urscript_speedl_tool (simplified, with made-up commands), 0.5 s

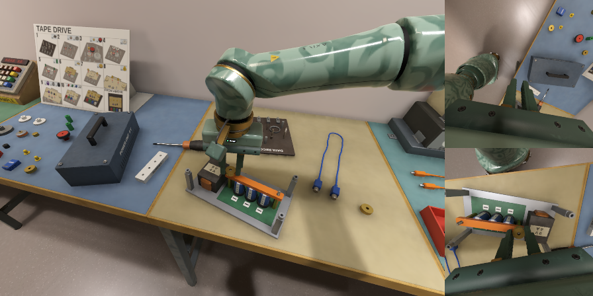R 19 334 287, 0 100 1, -99 0 12, 24. L -361 132 236, 0 100 0, 0 0 100, 12. Base. Head 0 43. Camera 1255, 0 68 73, 100 0 0

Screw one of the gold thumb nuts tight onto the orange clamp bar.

right: speedl(in_tool([0.000, 0.000, 0.000, 0.00, 0.01, 2.04]), a=5)
right: rq_move(214)
left: speedl(in_tool([0.000, 0.000, 0.000, 0.00, 0.00, 0.00]), a=5)
left: rq_move(228)
set_base([0.000, 0.000, 0.000])
set_head([0.00, 0.00])
